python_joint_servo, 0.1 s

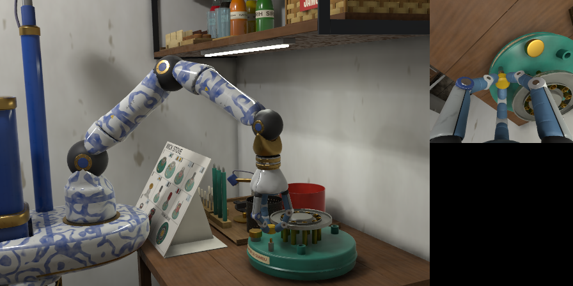R joints 21 42 -36 86 29 62 -84, 439 -361 125, 3 3 -100, 94 35 3, 17, tips 0 -14 145, 15 9 146, -15 11 145. Torso joints 533. Base. Camera -107 -1376 500, 37 92 -14, 93 -38 -3
arm.servo_j([0.374, 0.728, -0.620, 1.497, 0.499, 1.079, -1.473])
arm.gripper.move(0.017)
arm.move_thumb(0.000, -0.014, 0.145)
arm.move_index(0.015, 0.009, 0.146)
arm.move_middle(-0.015, 0.011, 0.145)
torso.move(0.533)
base.move(0.000, 0.000, 0.000)

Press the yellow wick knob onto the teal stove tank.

arm.servo_j([0.394, 0.742, -0.601, 1.507, 0.519, 1.059, -1.495])
arm.gripper.move(0.043)
arm.move_thumb(0.000, 0.022, 0.117)
arm.move_index(-0.030, -0.016, 0.093)
arm.move_middle(0.028, -0.017, 0.095)
